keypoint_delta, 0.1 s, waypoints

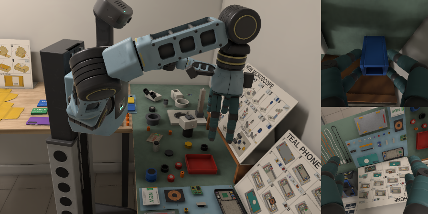R 159 303 540, 0 100 0, 13 0 99, 112, tips 19 -66 131, 19 66 131, -19 66 131, -19 -66 131. L 403 672 1296, 15 91 -40, 94 0 34, 39, tips 18 27 131, 19 -28 131, -19 -28 131, -19 28 131. Base. Camera 1530, 3 46 89, 100 -7 0

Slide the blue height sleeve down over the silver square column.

R500500500501500500501500500 L500500500484500495516499505t500484495i500525492m500524492r500476492 B500500500
